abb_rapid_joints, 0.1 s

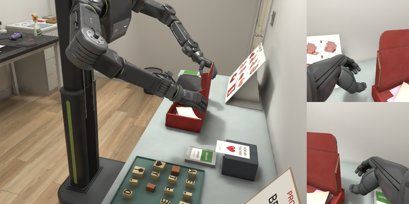R joints 63 65 -101 107 -19 -16 141, 519 -191 961, 20 63 -75, 98 -9 19, 32, tips 12 17 105, 18 62 105, 3 62 105, -10 62 102, -23 64 92. L joints 60 60 -95 104 -5 -14 125, 531 158 959, 15 -64 -75, -98 -1 -18, 32, tips 12 -17 104, 17 -61 105, 3 -62 105, -10 -62 102, -23 -64 92. Torso joints 835. Base. Camera 584 -1164 1430, -22 87 -44, 96 26 5
T_ROB_R: MoveAbsJ [63.0,65.0,-100.5,107.4,-18.9,-16.4,140.6], vmax, fine, tool0;
T_ROB_R: g_MoveTo 32.2;
T_ROB_R: Set_thumb [12.3,16.9,104.5];
T_ROB_R: Set_index [17.6,61.8,105.5];
T_ROB_R: Set_middle [3.4,61.5,105.2];
T_ROB_R: Set_ring [-10.4,62.0,102.3];
T_ROB_R: Set_little [-23.1,63.7,91.7];
T_ROB_L: MoveAbsJ [60.2,59.7,-95.3,104.0,-5.0,-13.9,124.5], vmax, fine, tool0;
T_ROB_L: g_MoveTo 32.0;
T_ROB_L: Set_thumb [12.4,-17.0,104.4];
T_ROB_L: Set_index [17.5,-61.5,104.9];
T_ROB_L: Set_middle [3.3,-61.8,105.1];
T_ROB_L: Set_ring [-10.4,-62.4,101.9];
T_ROB_L: Set_little [-23.2,-63.8,91.6];
Set_torso [835.3];
Set_base [0.0,0.0,0.0];

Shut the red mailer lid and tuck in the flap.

T_ROB_R: MoveAbsJ [54.4,62.5,-87.4,97.1,-17.7,3.2,149.0], vmax, fine, tool0;
T_ROB_R: g_MoveTo 32.3;
T_ROB_R: Set_thumb [12.2,16.9,104.9];
T_ROB_R: Set_index [17.7,61.2,105.5];
T_ROB_R: Set_middle [3.4,61.2,105.4];
T_ROB_R: Set_ring [-10.4,62.5,102.3];
T_ROB_R: Set_little [-23.1,63.6,91.7];
T_ROB_L: MoveAbsJ [62.6,56.7,-96.5,93.7,3.2,4.1,130.5], vmax, fine, tool0;
T_ROB_L: g_MoveTo 31.9;
T_ROB_L: Set_thumb [12.3,-16.9,104.4];
T_ROB_L: Set_index [17.5,-61.7,104.9];
T_ROB_L: Set_middle [3.3,-61.9,105.2];
T_ROB_L: Set_ring [-10.4,-62.3,101.9];
T_ROB_L: Set_little [-23.1,-63.8,91.6];
Set_base [0.2,0.0,0.0];
